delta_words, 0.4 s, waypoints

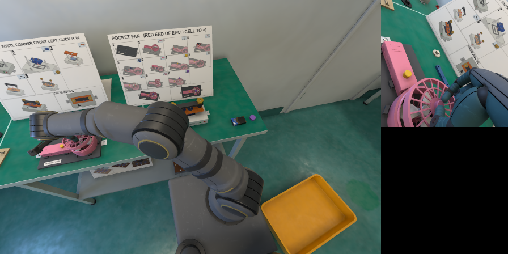R -424 521 290, 1 100 0, -62 0 78, 3, tips 15 27 90, 15 49 92, 5 37 53. Base. Camera 601, 0 84 54, 100 0 0

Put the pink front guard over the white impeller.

R left 2 down 2 tipaway 0 close 3t500502499i501496498m500500503 B500500500
